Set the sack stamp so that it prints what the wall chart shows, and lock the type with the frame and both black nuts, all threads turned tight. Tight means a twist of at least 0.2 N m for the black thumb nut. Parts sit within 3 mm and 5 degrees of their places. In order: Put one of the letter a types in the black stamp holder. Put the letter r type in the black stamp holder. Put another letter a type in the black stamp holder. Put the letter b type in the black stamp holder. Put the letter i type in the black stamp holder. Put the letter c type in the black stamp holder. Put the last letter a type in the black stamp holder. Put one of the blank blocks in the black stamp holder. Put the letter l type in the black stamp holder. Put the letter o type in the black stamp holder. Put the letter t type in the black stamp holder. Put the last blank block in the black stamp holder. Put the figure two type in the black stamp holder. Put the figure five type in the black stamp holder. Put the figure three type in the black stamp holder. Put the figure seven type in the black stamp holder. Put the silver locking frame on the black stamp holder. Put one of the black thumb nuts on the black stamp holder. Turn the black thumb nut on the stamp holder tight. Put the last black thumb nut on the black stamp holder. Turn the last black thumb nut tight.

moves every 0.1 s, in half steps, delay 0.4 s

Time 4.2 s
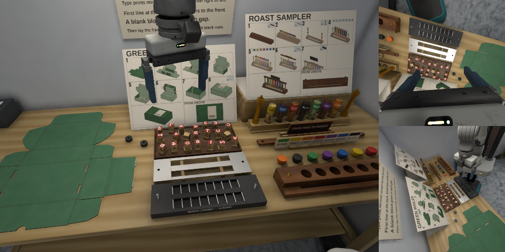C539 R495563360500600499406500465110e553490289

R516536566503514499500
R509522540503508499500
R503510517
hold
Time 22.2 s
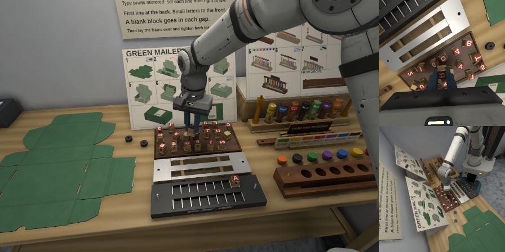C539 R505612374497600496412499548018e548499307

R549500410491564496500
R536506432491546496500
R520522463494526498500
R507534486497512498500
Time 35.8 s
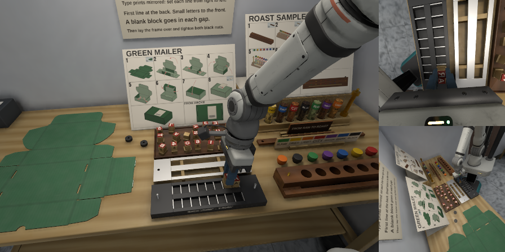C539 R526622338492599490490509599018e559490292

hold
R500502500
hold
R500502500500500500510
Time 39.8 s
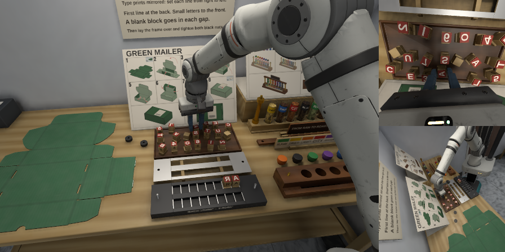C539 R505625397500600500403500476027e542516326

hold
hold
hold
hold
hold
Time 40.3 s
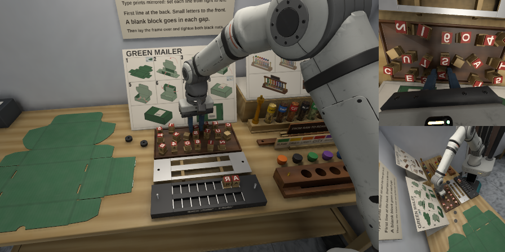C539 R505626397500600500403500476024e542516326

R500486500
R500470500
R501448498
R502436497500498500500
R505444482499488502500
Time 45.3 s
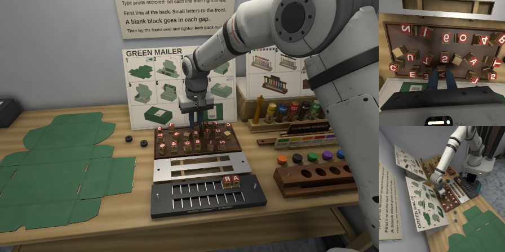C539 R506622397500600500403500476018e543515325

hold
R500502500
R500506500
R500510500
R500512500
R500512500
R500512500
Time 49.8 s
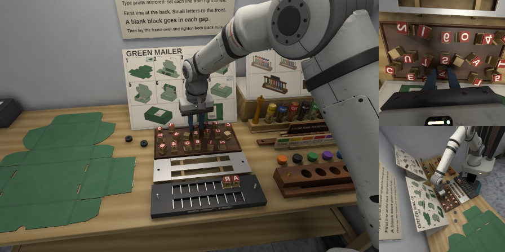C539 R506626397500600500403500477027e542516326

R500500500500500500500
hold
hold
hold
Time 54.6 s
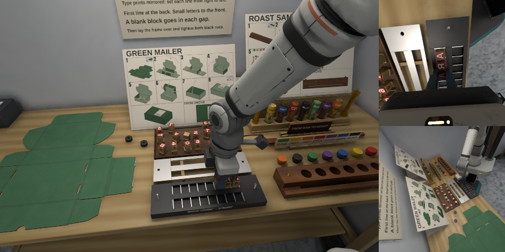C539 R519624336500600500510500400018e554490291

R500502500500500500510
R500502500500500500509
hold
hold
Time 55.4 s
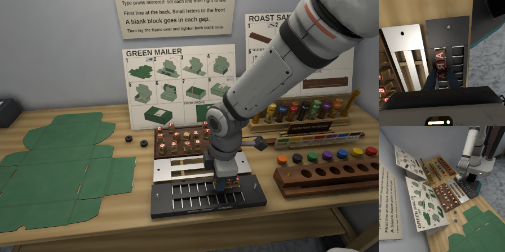C539 R519624336500600500510500400027e554490291

R478462519500508500500
R454478539500516500500
R430492557500524500500
R412500573500534500500
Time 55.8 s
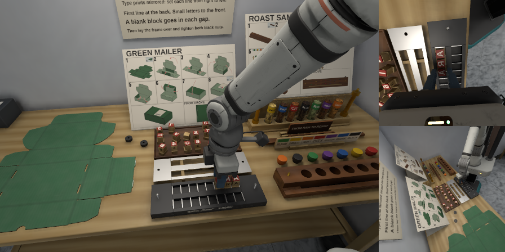C539 R519618337499600500509500400027e556489287

R401500583500542500500
R398498588500548500500
R400500584500546500500
R409504578502538501500
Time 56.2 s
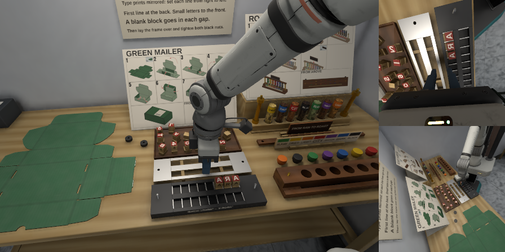C539 R506615348500600500492500400027e549493294

R422508566502528501500
R445512545501520503500
R469514525501512503500
R488508511
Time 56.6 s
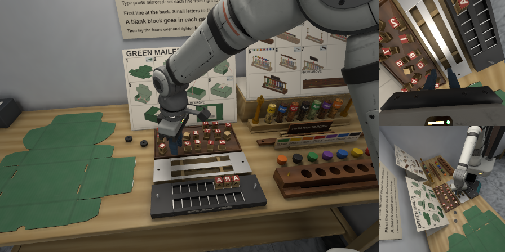C539 R485615366500600500461500408027e536504307

hold
hold
hold
hold
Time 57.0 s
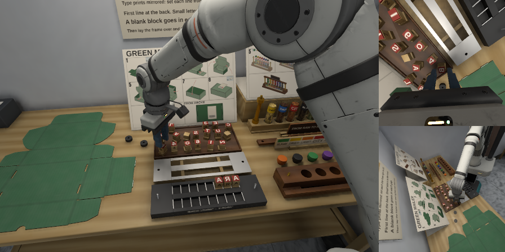C539 R477618372500600500452500412027e530511312

R502522501
R502540501
R500542500
R501528498
R501514498
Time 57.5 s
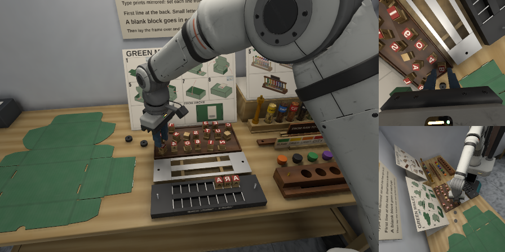C539 R477619372499600500452500412027e530511312

hold
hold
R500498500500500500473
hold
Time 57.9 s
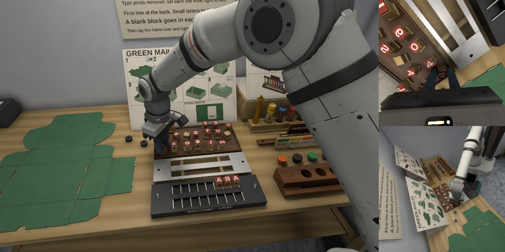C539 R477626372499600500452500412027e529514314

hold
hold
hold
hold
R500486500
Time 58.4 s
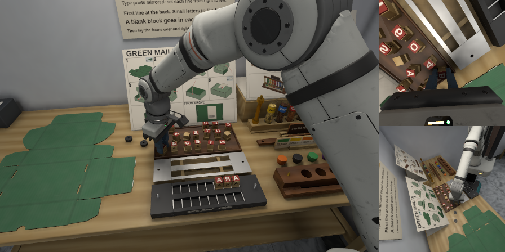C539 R477626372499600500452500412018e528514314

R501468498
R501446498
R503434495500498500500
R516446484498494499500
R534468467497486501500
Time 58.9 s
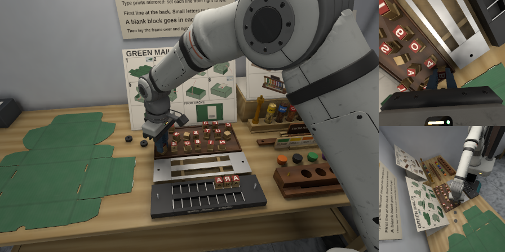C539 R477623372499600500452500412018e529513313

R556486446495476504500
R574494427494468506500
R585498413493458507500
R590500409491452506500
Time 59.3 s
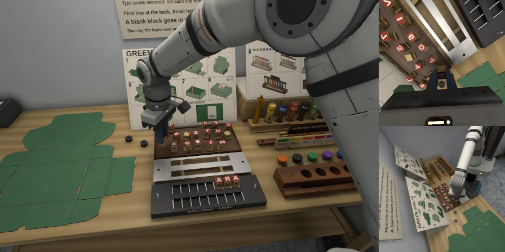C539 R480613369499600499457499410018e534506308

R592500410492454509500
R586500415493460507500
R568502430494470506500
R549506449495478504500
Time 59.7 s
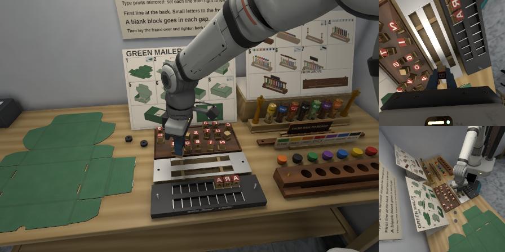C539 R497612352495600494484493401018e546495298

R528522473498488503500
R512534489500494500500
R502534497
R500522500
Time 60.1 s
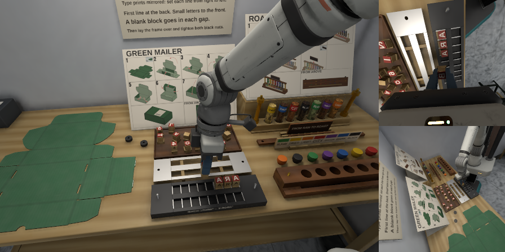C539 R512612337492599489508489401018e556489289

R500510500
hold
hold
hold
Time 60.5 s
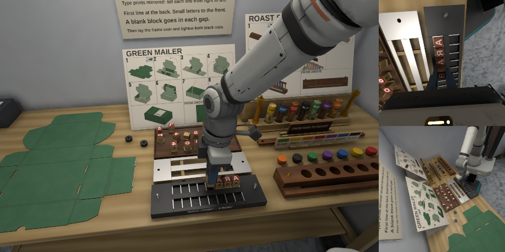C539 R513618336492599488511489401018e554490291

hold
R500502500
R502506501
R502510501499500502500
R502508501
R502506501
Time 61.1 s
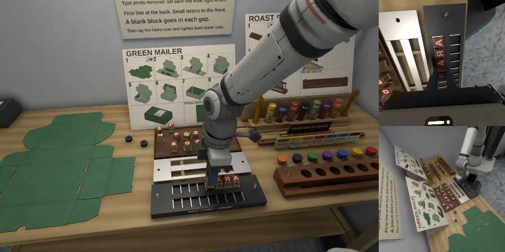C539 R513619336492599488510489401018e554491292

R502504504
R502504504501500498500
R502506501505500496500
R500508500511500495500
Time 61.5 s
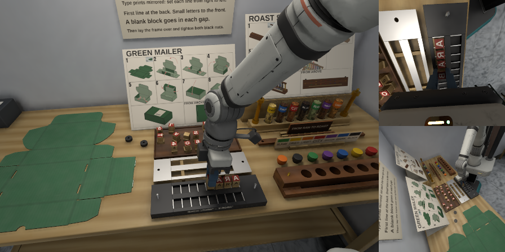C539 R514621336492599488511489401018e554491293

R501510498512500493500
R501510498513500492500
R501510498513500492500
R501508498510500492500
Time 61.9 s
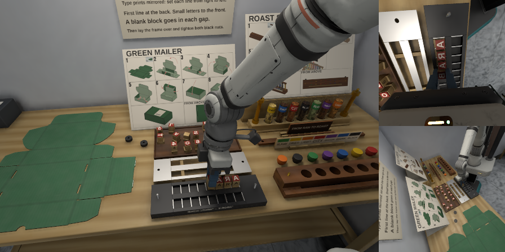C539 R514622336493599490510491401018e553491293

R500504500
hold
hold
R500502500500500500510
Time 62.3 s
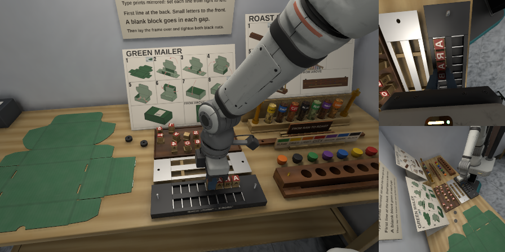C539 R514624336498600499510499401018e551491291

R500502500500500500509
hold
hold
R501492498
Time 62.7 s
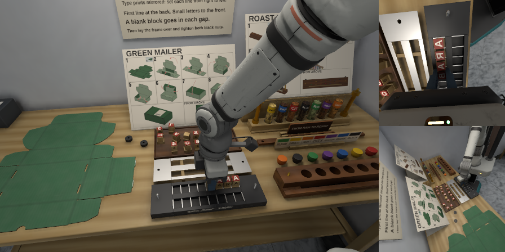C539 R514624336500600500510500401018e551491291

R501478498
R501466503500502500500
R499456512
R503462531500506500500
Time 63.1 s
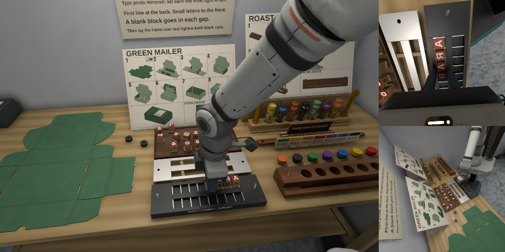C539 R514624336500600500510500401027e551491291

R507478558500512500500
R509494588500518500500
R509500612500524500500
R511500620500528500500
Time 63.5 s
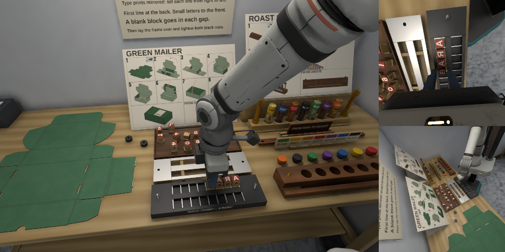C539 R514617338499600500509500400027e555489288

R511504616501526498500
R510508596501520498500
R507514565501512498500
R504514537502508501500
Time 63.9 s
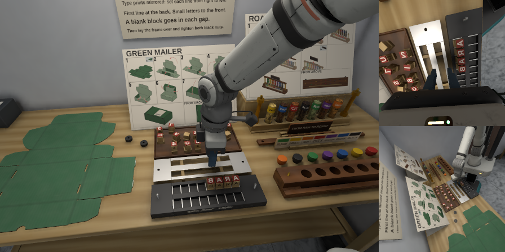C539 R516615357499600500494500400027e553494300

R502508516
hold
hold
hold
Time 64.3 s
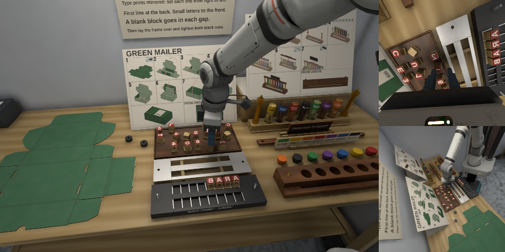C539 R518617375500600500482500402027e551500310

hold
R498520499
R498540499
R500542500
R500528500
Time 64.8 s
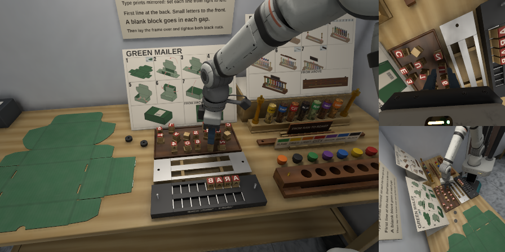C539 R518618376499600500481500402027e551500310

R501512498
hold
R500500500
R500500500500500500473
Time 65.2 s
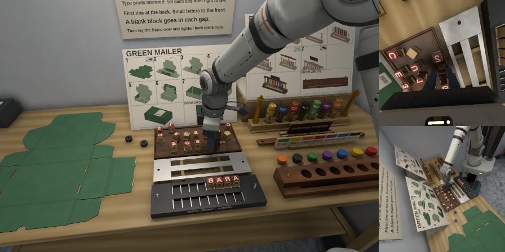C539 R517625376499600500481500402027e549503314

hold
hold
hold
hold
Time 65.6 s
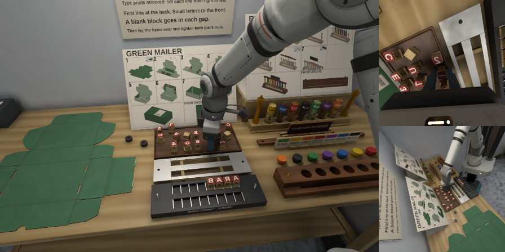C539 R517626376499600500481500402026e549503314

hold
R500486500
R500468500
R501446498
R501434498500504500500
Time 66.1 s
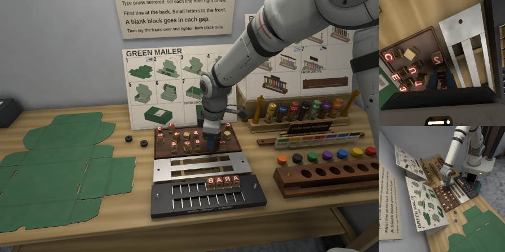C539 R517626376499600500481500402018e549503314

R499446494500520500500
R497468486498542499500
R493488474497570501500
R490496464496594502500
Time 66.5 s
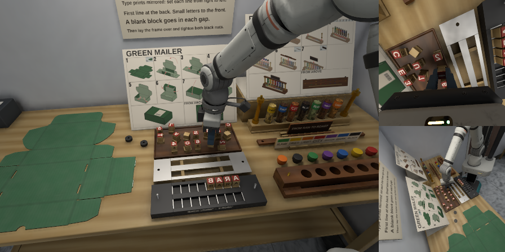C539 R518616375499600500480500402018e552499309

R488500453494606501500
R486500445493610500500
R486500435491614499500
R483498428490614501500
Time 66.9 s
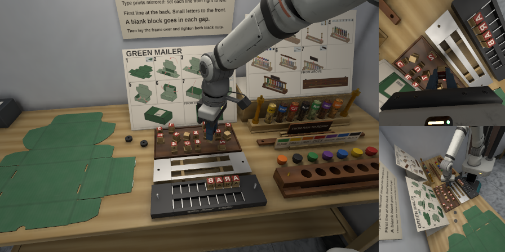C539 R516612370499600499437499422018e553497305

R481498427489614498500
R481500427488614497500
R483500433488614497500
R484500438489612495500
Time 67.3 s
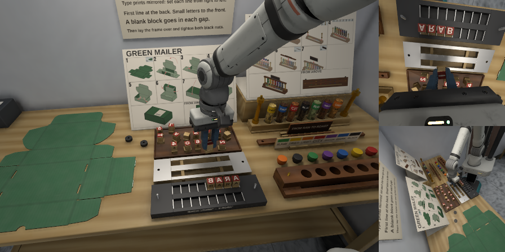C539 R513612358497600495400496492018e553493298

R488500446488612492500
R491500456488606492500
R492500468490588493500
R493504478493564493500
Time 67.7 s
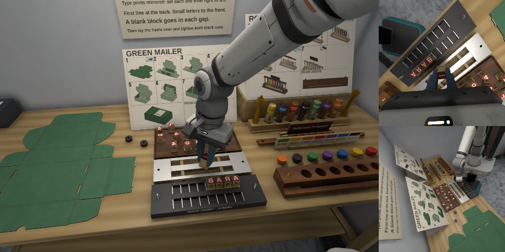C539 R509612343494599491427502568018e554491292

R496520488496538495500
R501534496498516499500
R500534500
R500524500
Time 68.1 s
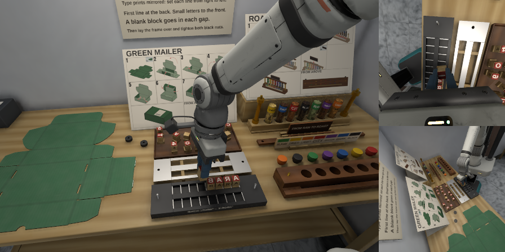C539 R507612336493599488482510598018e554490289

R500510500500500500500
hold
R500500500
hold
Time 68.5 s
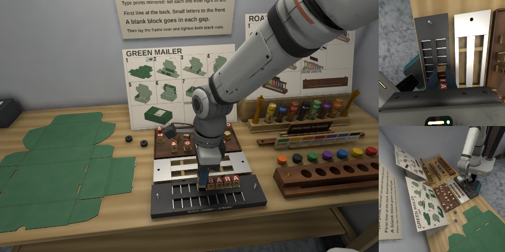C539 R507618335492599488489511599018e551491292

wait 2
R502502501
R502506501
R503510499
R500510500
R502506501
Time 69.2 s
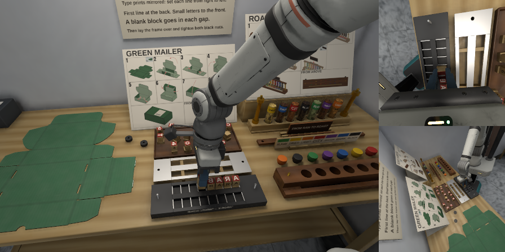C539 R507619335492599488489511599018e551492292

R502504504
R505504503501500498500
R502504501505500496500
R500506500511500495500
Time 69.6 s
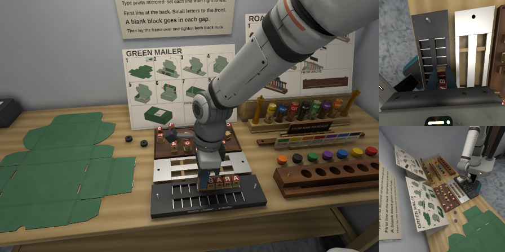C539 R508621335493599488489511599018e550492294

R500510500512500493500
R498510499512500493500
R498510499513500492500
R498508499512500493500
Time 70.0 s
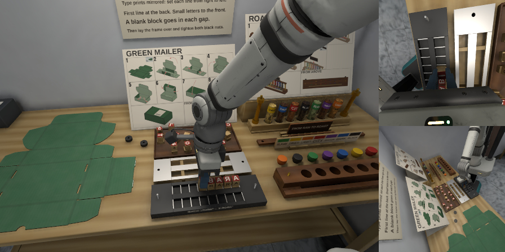C539 R508622336495599491490508599018e550492293

hold
hold
R500502500500500500511
hold
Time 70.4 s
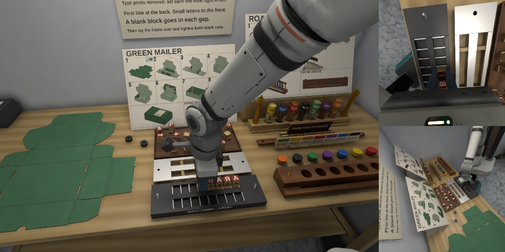C539 R508624335500600500490500599018e548492292

hold
hold
R500498500
R500488500
